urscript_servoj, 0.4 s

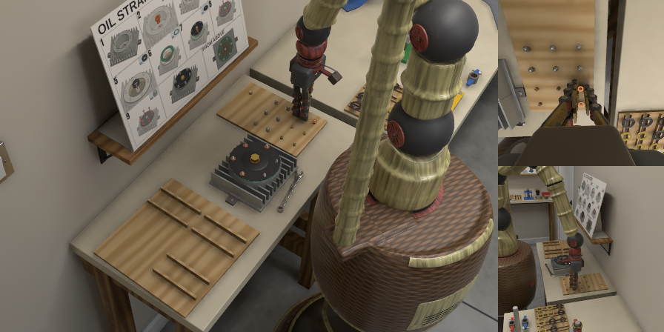R joints 2 4 54 101 0 21 -29, 447 -12 32, 0 0 -100, 45 -89 0, 10. Torso joints 262. Camera -601 755 1329, 56 -32 -77, -47 -88 3
servoj([0.0316, 0.0667, 0.9354, 1.7705, 0.0032, 0.3658, -0.5042])
rq_move(235)
set_torso([0.262])

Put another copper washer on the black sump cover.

servoj([-0.0540, -0.0640, 0.9018, 1.8833, 0.0016, 0.4157, -0.4171])
rq_move(239)
